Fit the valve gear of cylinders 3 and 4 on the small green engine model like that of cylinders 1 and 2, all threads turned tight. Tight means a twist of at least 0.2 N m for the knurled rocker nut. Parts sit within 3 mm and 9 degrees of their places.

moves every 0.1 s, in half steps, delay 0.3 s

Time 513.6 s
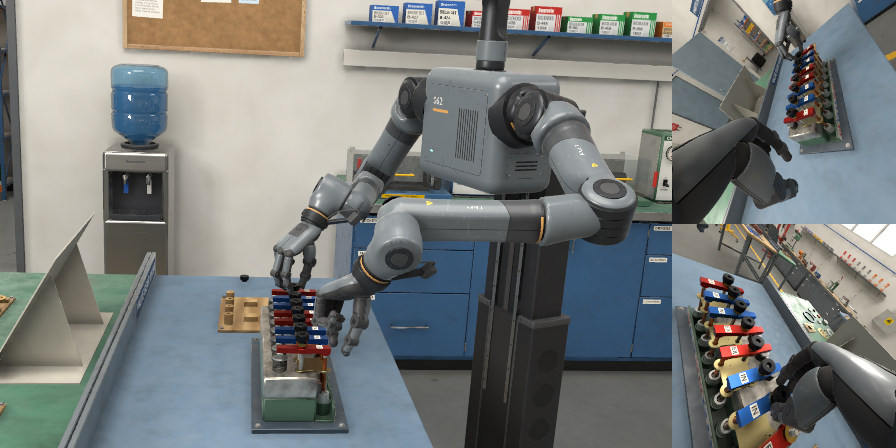C513 R483628672500600501431500428023t516527623i525567625m506567624r487541558e528583775 L506619566487599489566500425013t516474623i525433625m506457574r487460567e611557570

R495498502499402497500r500500504e408408483
R493496501501410498500
R496496498498444499500
R501498498499480497500m500501501
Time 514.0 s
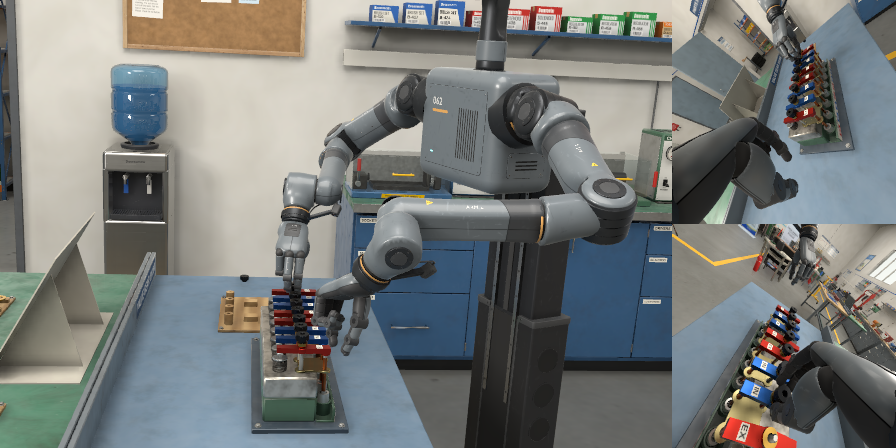C513 R483628673499600501498501400025t517526623i525567625m506568624r487540565e508562781 L506619566487599489566500425013t516474623i525433625m506457574r487460567e611557570

hold
R502500501500500500500
hold
Rt500502501i500497500m500497500
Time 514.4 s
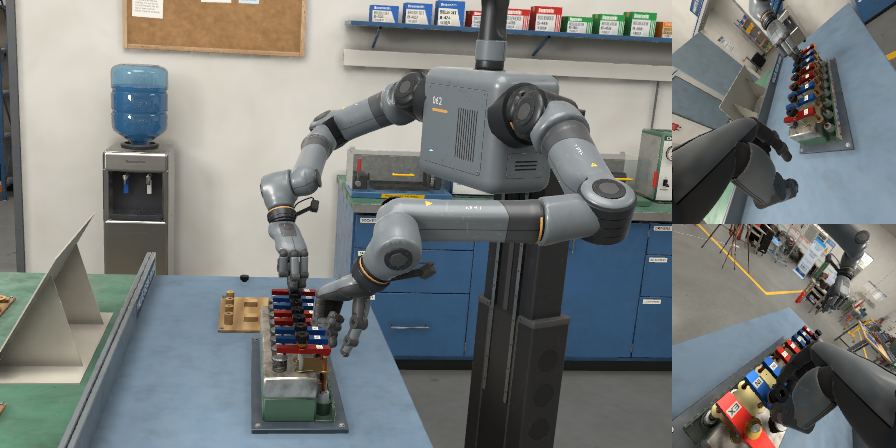C513 R482627673500600500532500405025t517526623i525568625m506567624r487540566e498554776 L506619566488599489566500425013t516474623i525433625m506457574r487460567e611557570

Rt500504501i500495500m500495500
R499500502500502500500t500504500i500495500m500494500
R499500502500506500500t500501500i500499500m500499500
R499500502500516500500t501505499i500498499m500499499r500500499
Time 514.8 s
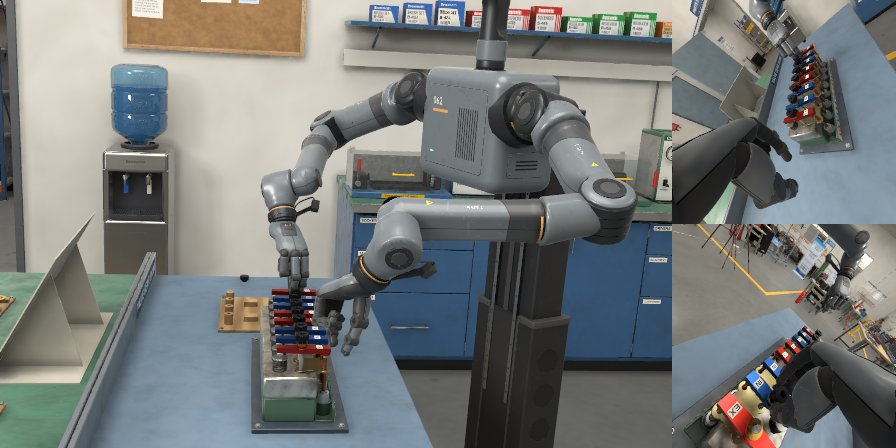C513 R483627673500600500532500405023t517527624i525566625m506567625r487540566e498554776 L506619566487599489566500425013t516474623i525433625m506457574r487460567e611557570

R500500500500546500500t501508498i500496499m500497498r500500497
R500500500500576500500t501510497i500495498m500496498
R503500499500592500500i500494498m500496498r500500497e577572525
R504500497499596502500t501510497r500500497
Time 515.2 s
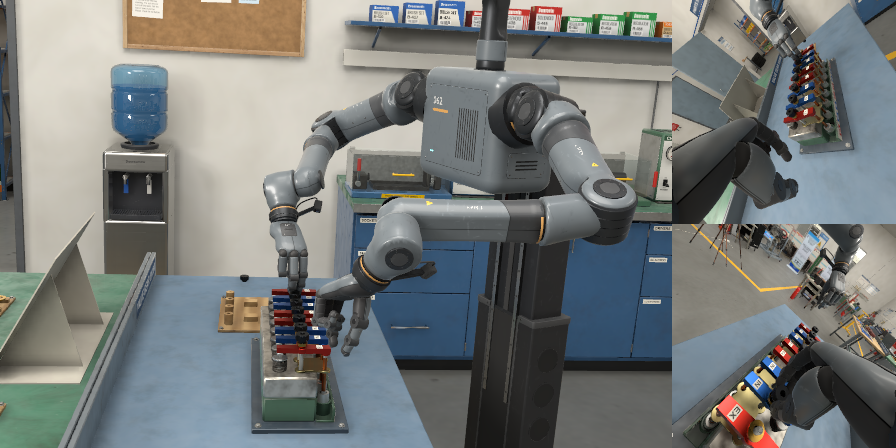C513 R482628673500600500522500402019t517529624i525565625m506564625r487540566e499555777 L506619566487599489566500425013t516474623i525433625m506457574r487460567e611557570

R502500496499598502500
R501500498499598502500r500500497
R501500498499598502500r500500497
R500500496502598501500e570580423
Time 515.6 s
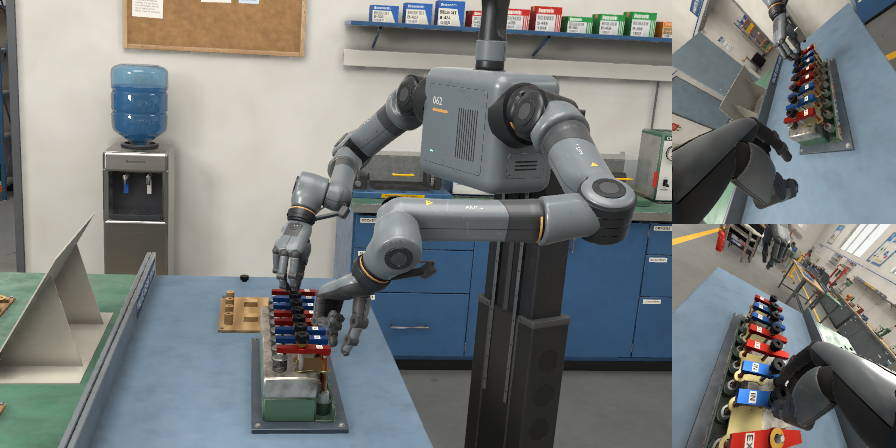C513 R483628673501600501455501411017t516530623i525565624m506564624r487540562e513568781 L506619566487599489566500425013t516474623i525433625m506457574r487460567e611557570

R499500497502600501500t502509498r500501498
R499500497502598501500
R499500497502598501500e536546393
R497500496502598501500t502510497r500501498
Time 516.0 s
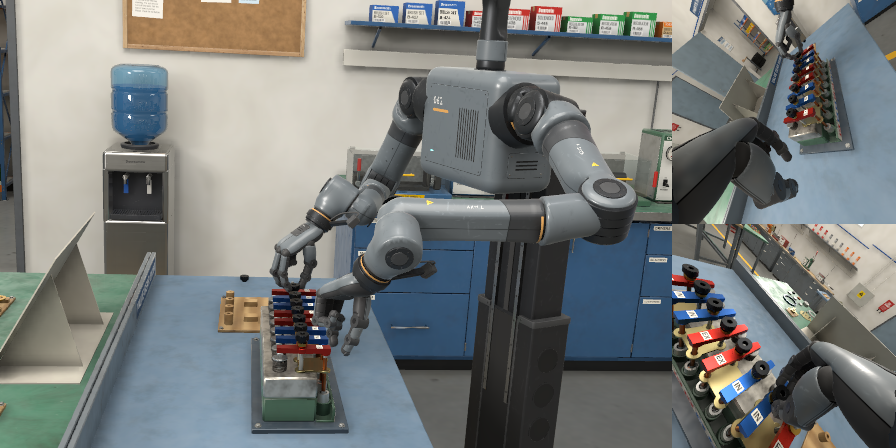C513 R482628672501600500407501464017t516530623i525565624m506563624r487541559e532587770 L506619566487599489566500425013t516474623i525433625m506457574r487460567e611557570

R497500496500598500500
R497500496500592500500
R499500497503560499500e507502428
R499498497503522499500
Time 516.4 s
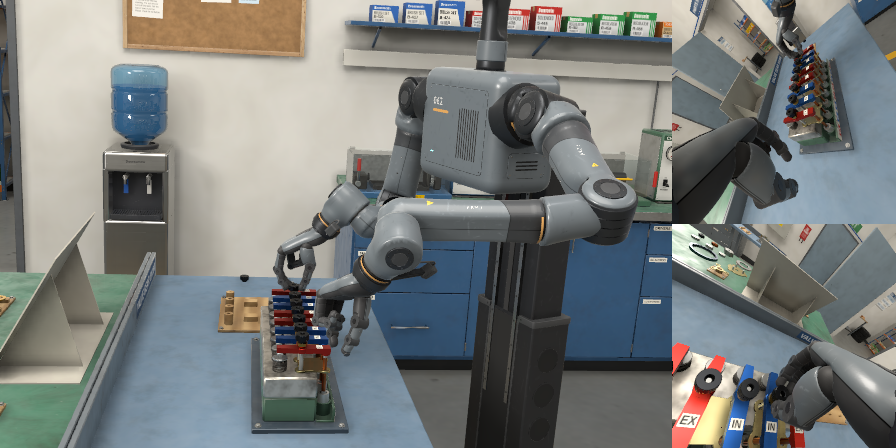C513 R482628672500600500407500537018t516529623i525564624m506563624r487542557e541598747 L506619566487599489566500425013t516474623i525433625m506457574r487460567e611557570

hold
hold
Rt502508498i500496499m500498499
R499500497500496500500t501503500i500498500m500499500
